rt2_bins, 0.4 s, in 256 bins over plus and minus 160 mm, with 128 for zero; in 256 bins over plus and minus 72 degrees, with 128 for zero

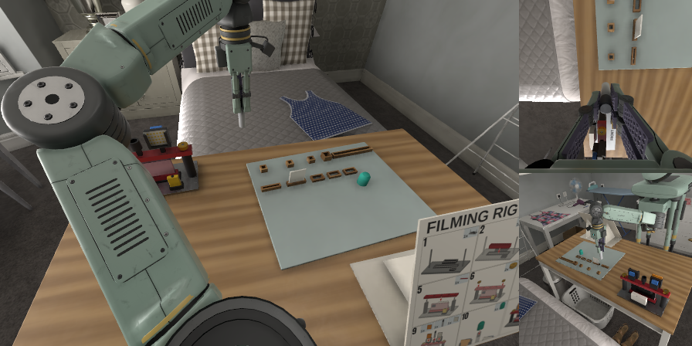R 764 -75 252, 0 -1 -100, -100 -3 0, 16. Base. Head -12 46. Camera 235 -16 532, 68 -14 -72, -20 -98 0

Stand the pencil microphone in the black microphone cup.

0 129 199 148 128 128 128 238 128 128 128 128 128
